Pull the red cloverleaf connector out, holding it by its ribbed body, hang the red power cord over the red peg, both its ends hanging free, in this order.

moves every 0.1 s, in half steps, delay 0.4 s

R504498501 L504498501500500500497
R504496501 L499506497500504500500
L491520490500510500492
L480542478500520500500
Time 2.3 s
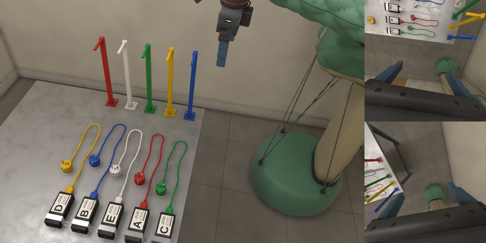C546 R508616585500600500529500596110e594581676 L536618425500600500529500596110e646580365

L468564470500528500494
L462578463499534502500
L460580463499536502494
L460582463499536502500
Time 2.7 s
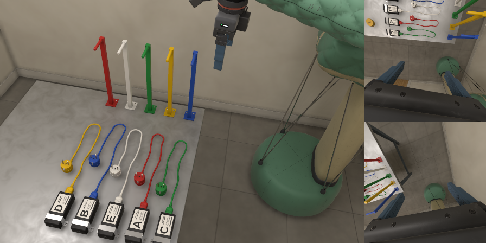C546 R508616585500600500529500596110e594581676 L534621424500600500534500594102e645582364

L460580463499534502494
L460580463497534501500
L460580463498536499494
L460582463500536500500
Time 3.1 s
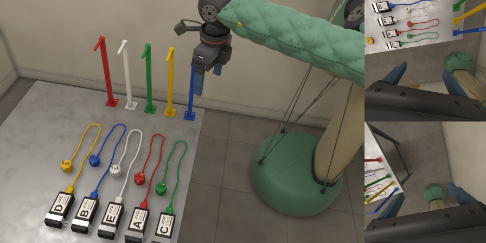C546 R508616585500600500529500596110e594581676 L524639415500600501557499582090e641590362

L460582463499536502494
L458580462499536502500
L460580463499534502494
L460580463499534502500
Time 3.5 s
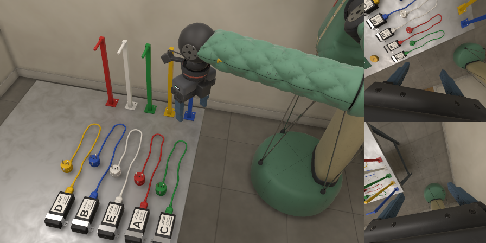C546 R508616585500600500529500596110e594581676 L515658407501600500577499564078e635599361

L458580462499536502494
L458582462499536502500
L460580463499534502494
L458582462499536502500
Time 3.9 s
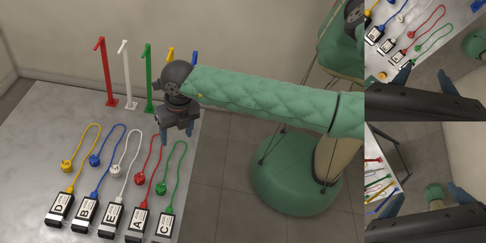C546 R508616585500600500529500596110e594581676 L505677398501600501591499541066e628609361

L458582462497536501494
L460582463497536501500
L460580463499534502500
L466564469499528502500
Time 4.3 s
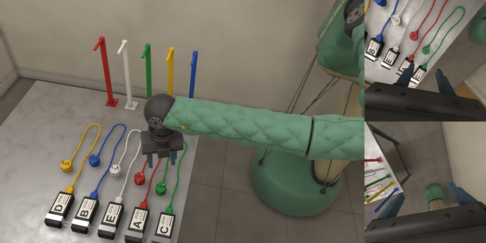C546 R508616585500600500529500596110e594581677 L496695389500600501599499515054e620622362

L476544479499522502500
L488522487499514502500
L497504497499504502497
hold
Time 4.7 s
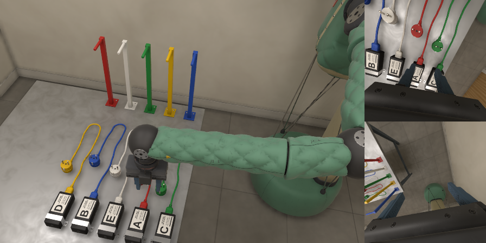C546 R508616585500600500529500596110e594581677 L486714381501600501599499489048e613639366

hold
hold
hold
hold
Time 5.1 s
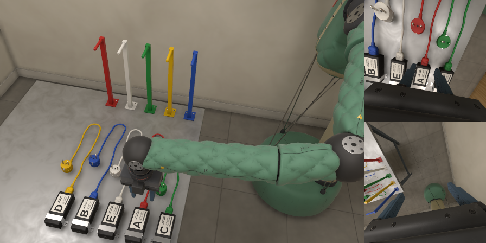C546 R508616585500600500529500596110e594581677 L483719378500600501598500481045e610646368

hold
L506492502
L508490501
hold
L504494499
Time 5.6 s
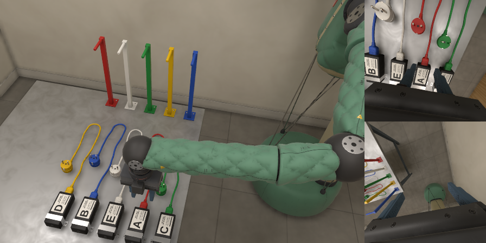C546 R508616585500600500529500596110e594581677 L483719378500600501598500481045e610646368

hold
hold
L502508501
L502524501
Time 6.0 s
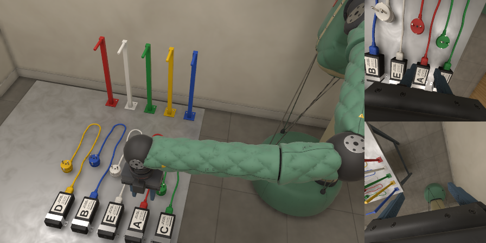C546 R508616585500600500529500596110e594581677 L484718379500600500598500481045e610645367

L502540501498500499500
L502548501
L504546501
L504538501
L502530501
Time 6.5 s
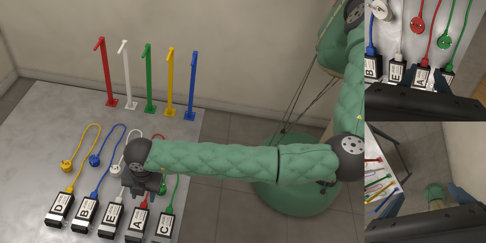C546 R508616585500600500529500596110e594581677 L484722378500600500598500481045e610647368

L504524501
L504512501
hold
hold
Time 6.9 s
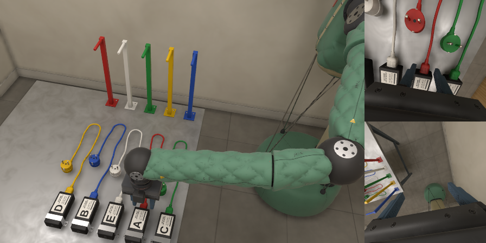C546 R508616585500600500529500596110e594581677 L483733379501600500598499481045e608652369

L504494499499500502460
L504496499499500502460
L503496499500500500460
L502496501
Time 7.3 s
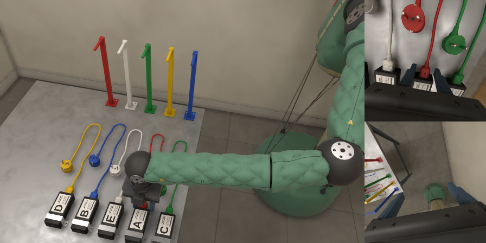C546 R508616585500600500529500596110e594581677 L483736379501600500598499481045e608654370

L504496501500500500477
hold
hold
hold
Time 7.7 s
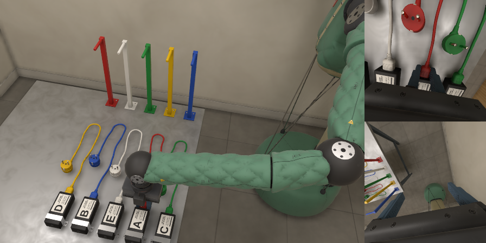C546 R508616585500600500529500596110e594581677 L483736379500600500598500481022e608653370

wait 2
L507496511
L509496522
L511496534
L513496541
R504496506 L513502536
L506506519500498500512
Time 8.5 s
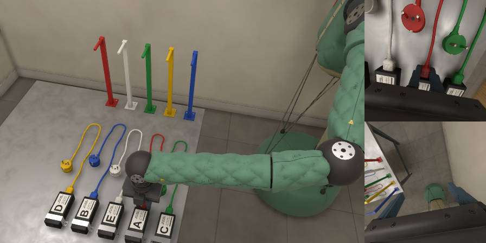C546 R508616584500600500529500596110e594581677 L483736379500600499598500481022e608653370

R501498498 L502506507
hold
R504498499 L503496499
hold
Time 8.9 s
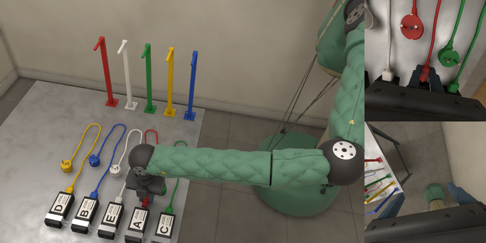C546 R508616585500600500529500596110e595581677 L485736386500600499598500481022e609653369

R505496504
L504494501
hold
hold
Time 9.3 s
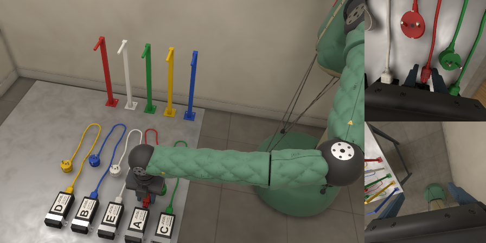C546 R508616585500600500529500596110e594581676 L485738386500600500598500482034e608654370

L503476503
L504454508500498500500
L506430519500496500500
L509418535500494500500
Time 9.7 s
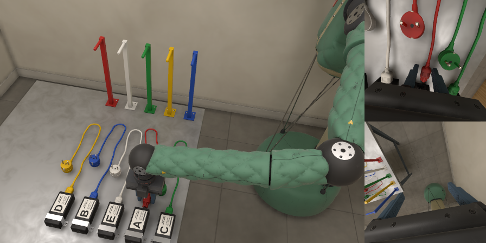C546 R508616585500600500529500596110e594581677 L485737386500600499598500482034e609654370

L510428561500490500500
L510456584500486500500
L509482599500486500500
L509494605500488500500
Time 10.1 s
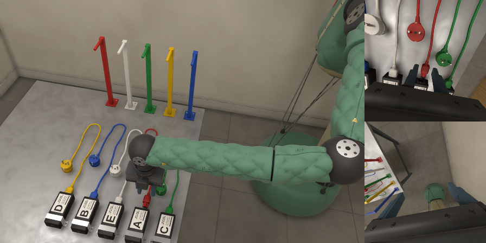C546 R508616585500600500529500596110e594581677 L485727389500600499599500484034e609650369

L510500603500488500500
L511498606502486501500
L512498604502488501500
L511498600500488500500
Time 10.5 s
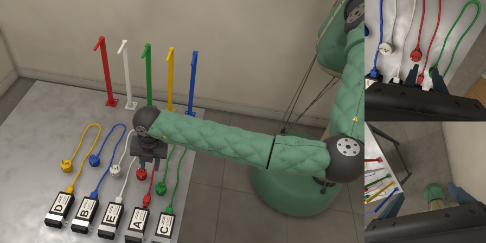C546 R508616585500600500529500596110e594581677 L487719408500600499600500493034e608650369

R504496501 L509496575500490500500
L507498553500494500500
L505498527
hold
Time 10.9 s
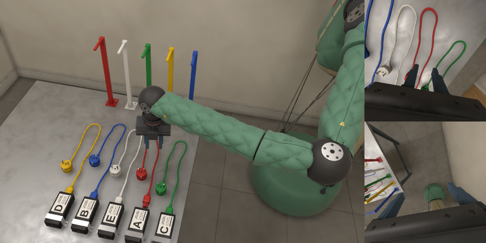C546 R508616585500600500529500596110e594581677 L489720430500600499600500503034e603658373

hold
hold
R504498501 L504510499502498501496
L506526500502494501489
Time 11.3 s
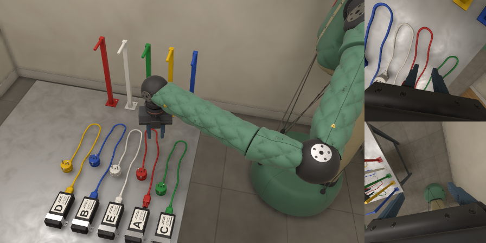C546 R508616585500600500529500596110e594581676 L489720440500600499600500507034e600664377

L511542500502492501500e497518508
L513552500502492501500e497520508
L511548500
L506538500500498500500
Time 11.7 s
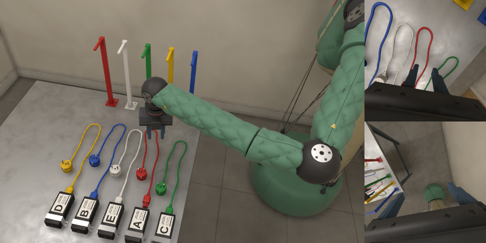C546 R508616585500600500529500596110e594581676 L490722440500600500600500508029e600664377

R503496503 L504528499
L504524501
L504512501
hold
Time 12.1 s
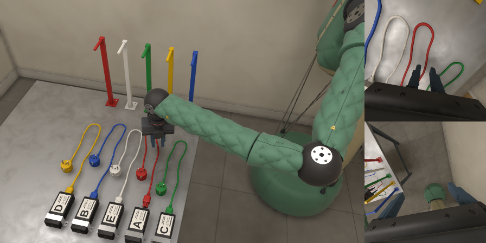C546 R508616585500600500529500596110e594581676 L491733439500600501599500512023e601666376

hold
L502496501500500500477
hold
hold
